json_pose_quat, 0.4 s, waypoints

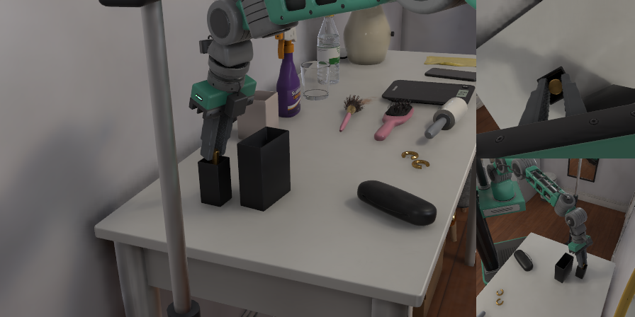R 348 -661 105, 13 -30 -95, -92 -40 0, 20. Camera 642 393 547, -28 -88 -39, -94 33 -5
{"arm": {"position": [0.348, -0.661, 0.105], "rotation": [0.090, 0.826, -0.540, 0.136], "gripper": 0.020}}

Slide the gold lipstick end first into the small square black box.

{"arm": {"position": [0.348, -0.661, 0.101], "gripper": 0.030}}
